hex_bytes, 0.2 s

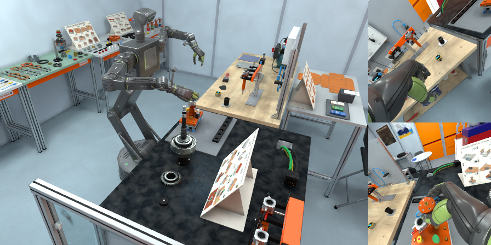R 75 718 1436, 47 58 66, 80 3 -59, 44, tips 14 16 124, 23 77 125, 5 73 125, -10 43 56, -22 41 51. L 141 767 2122, 0 100 0, -81 0 58, 34, tips 15 -13 124, 15 -80 125, 6 -43 74, -10 -40 66, -21 -39 60. Base. Camera 1834, 2 54 84, 100 -3 0

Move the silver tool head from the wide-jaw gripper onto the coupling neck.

85B75A89F7F37FD7EFB14800800800800800800800800800800800800800800800800800800800800800A5D800800800800800800800800800800800800800800800800800800
